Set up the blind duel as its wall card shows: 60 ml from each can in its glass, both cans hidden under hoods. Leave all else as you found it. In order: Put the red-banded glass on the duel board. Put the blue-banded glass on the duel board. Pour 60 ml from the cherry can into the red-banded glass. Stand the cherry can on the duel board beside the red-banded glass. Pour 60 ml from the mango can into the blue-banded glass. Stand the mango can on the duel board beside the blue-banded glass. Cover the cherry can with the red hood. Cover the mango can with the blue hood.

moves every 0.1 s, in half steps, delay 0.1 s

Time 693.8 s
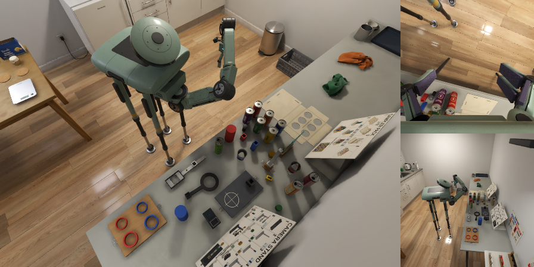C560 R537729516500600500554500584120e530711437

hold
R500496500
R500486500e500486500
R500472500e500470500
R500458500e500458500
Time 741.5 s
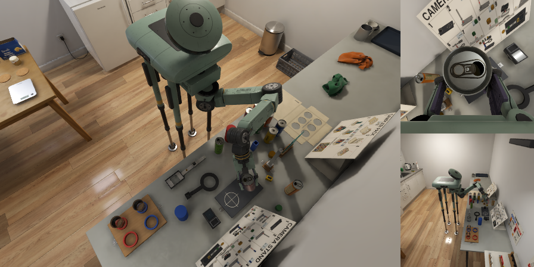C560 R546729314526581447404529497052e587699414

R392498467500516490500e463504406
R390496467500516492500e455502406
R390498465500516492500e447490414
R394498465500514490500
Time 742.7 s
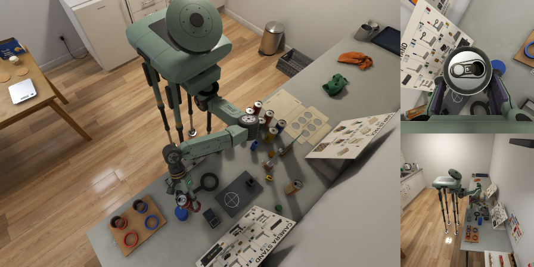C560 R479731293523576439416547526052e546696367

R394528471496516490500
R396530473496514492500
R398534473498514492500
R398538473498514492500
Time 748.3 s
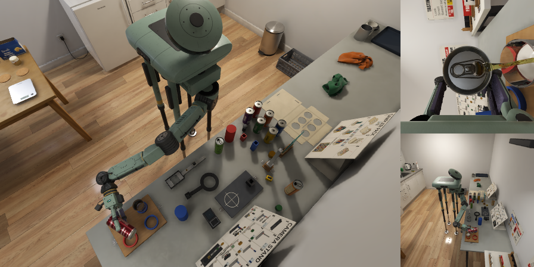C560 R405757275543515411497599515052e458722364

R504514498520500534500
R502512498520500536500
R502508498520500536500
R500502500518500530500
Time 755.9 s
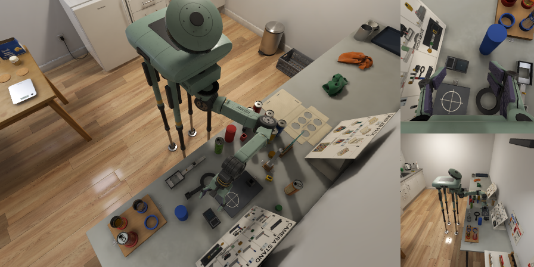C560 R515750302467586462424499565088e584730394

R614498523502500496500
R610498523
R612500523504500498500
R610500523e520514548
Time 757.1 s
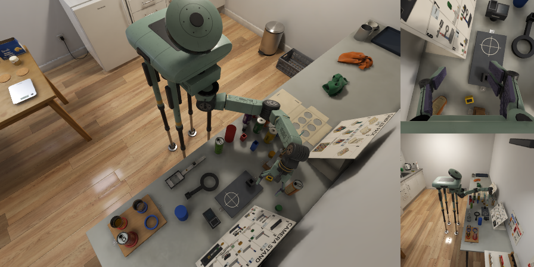C560 R582749317470589465424500565088e594733420

R612500525
R608498525502500496500
R610498525
R608500525502498496500
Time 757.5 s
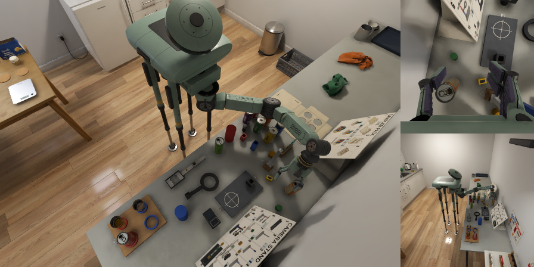C560 R605749323471590467424500566088e595730422

R596500521
R584500519502500498500
R560500513502500498500
R540500508
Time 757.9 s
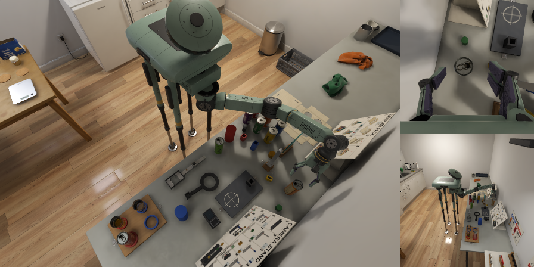C560 R624749328471590467424499565088e594726419

R520500502
hold
hold
hold
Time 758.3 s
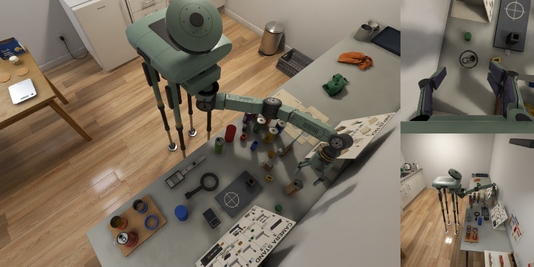C560 R628749329472590468424499565088e593723416

hold
R496514496500500498481
R492532494
R488550490
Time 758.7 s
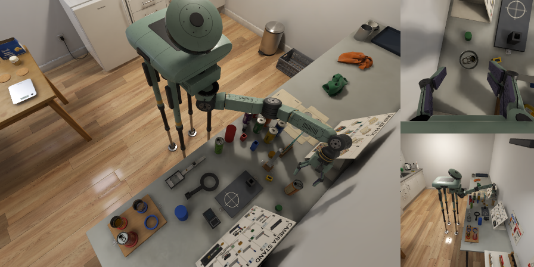C560 R627751328473591468424500565085e593724416

R486562488
R484570486
R484568486
R486556488
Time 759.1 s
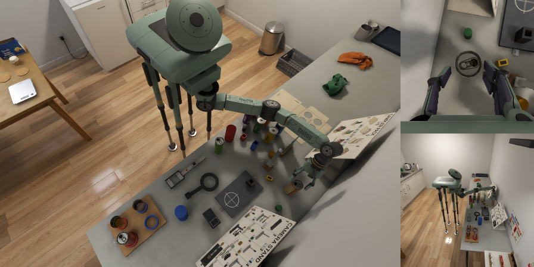C560 R624764325473591468424500565069e594732418

R490542490
R492534494
R494532494
R494528494e498522496
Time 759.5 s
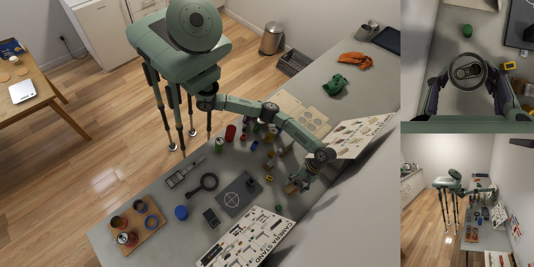C560 R622774323473591468424500565069e594738419

R496522494
hold
R500504500
hold
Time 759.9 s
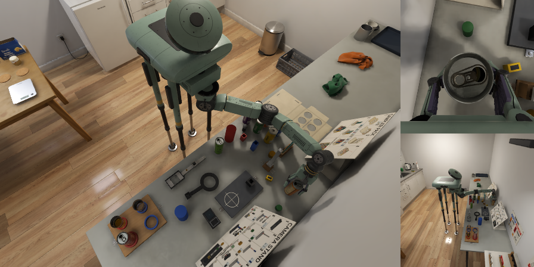C560 R622777323473591468424500565069e594741418

hold
hold
R500500500500500500479
hold
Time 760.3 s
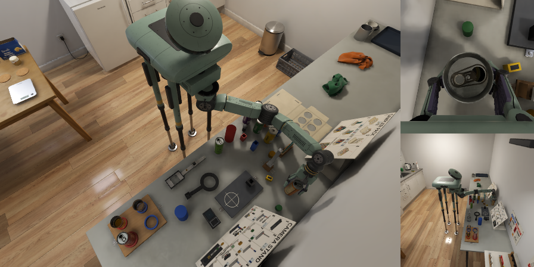C560 R622777323473591468424500565069e594741419

hold
hold
hold
hold
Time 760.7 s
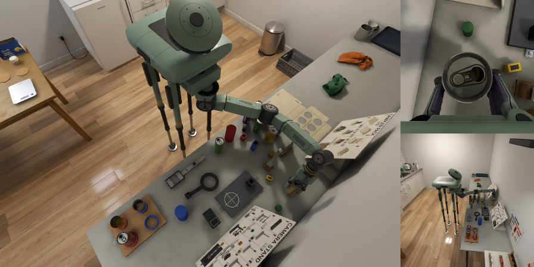C560 R622777323473591468424500565052e594741419

hold
R500500500500500500495
hold
hold
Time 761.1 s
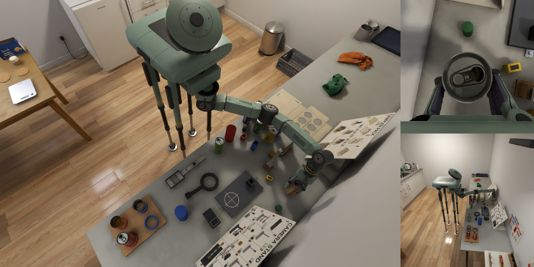C560 R622777323473591468424500565051e594741419

hold
hold
R500486500
R500470500
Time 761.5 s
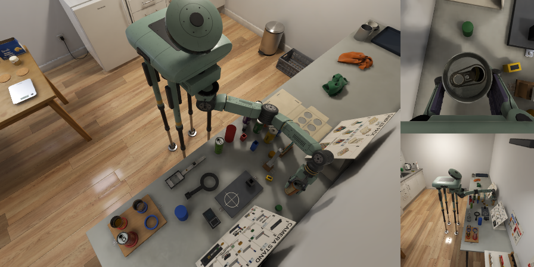C560 R622777323473591468424500565051e594741419

R498450500
R498446500
R500452500
R500468500
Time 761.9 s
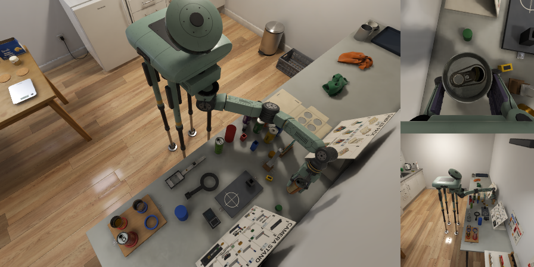C560 R622767323473591468424500565051e594736418

R500484500
hold
hold
hold
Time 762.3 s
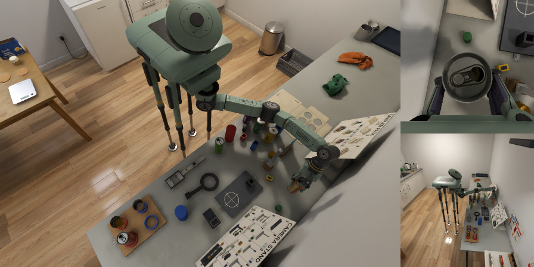C560 R621764323473591468424500565051e594734417

R484492500500500498500
R462484498498502496500
R434474495496504494500
R416468495496506492500
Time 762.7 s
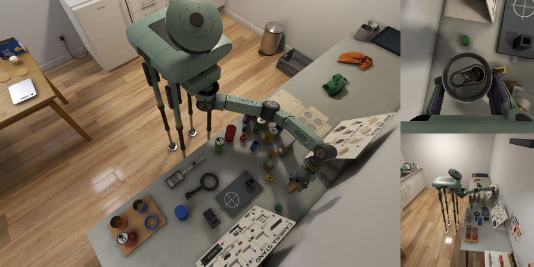C560 R616762322475591467425503566051e594734419

R402462493496506492500
R394458491494508490500
R390458491494508490500
R390460491494508490500
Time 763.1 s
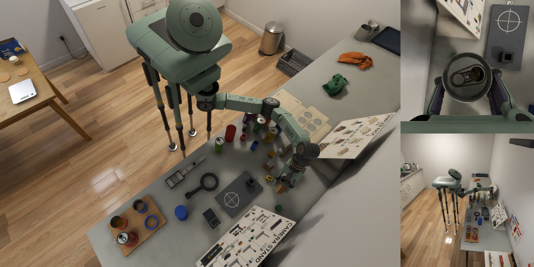C560 R596755320480592465428511569051e595734424

R390462489494508492500e498490488
R388464487494508492500
R388468485494508490500
R388470483492508490500
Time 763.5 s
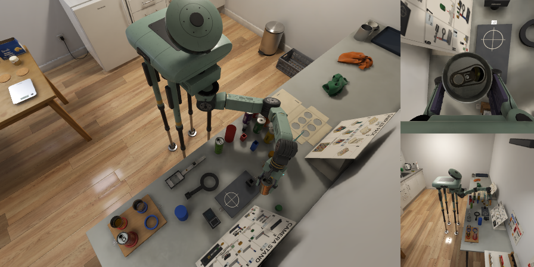C560 R570747317486591462433520572051e595729421

R388472483492508490500
R390476481492508492500
R388478479492508490500
R386480477492508490500
